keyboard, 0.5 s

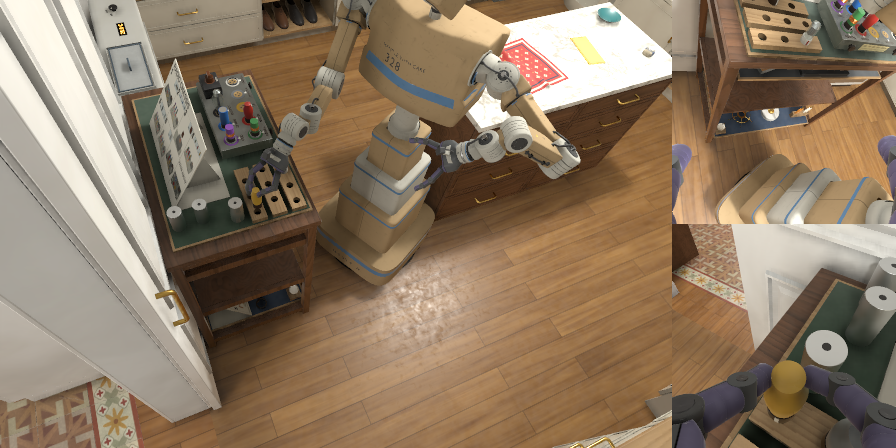R -151 1199 850, -48 62 -62, -79 0 61, 16, tips 0 -14 144, 0 19 146. L 336 1076 893, -70 67 24, -13 -44 89, 126, tips 0 75 146, 0 -74 147. Base. Camera 2224, 7 85 52, 100 -8 0

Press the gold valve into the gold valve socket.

R> a7 r99 w34 x15
